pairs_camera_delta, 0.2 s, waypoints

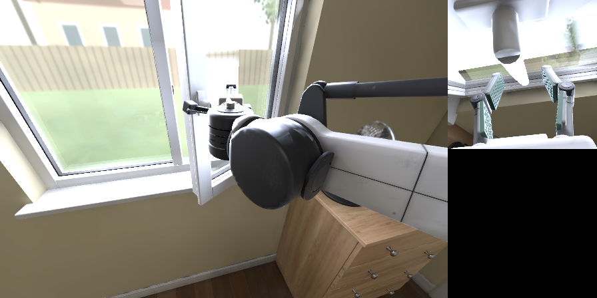R 21 -145 486, 5 -47 88, 0 -88 -47, 57. Base. Head -14 28. Camera 1569, 0 -88 -47

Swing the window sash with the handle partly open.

position x=-1 y=+12 z=-23 grip=+23 | base forward=+0 left=+0 turn_left=+0.0
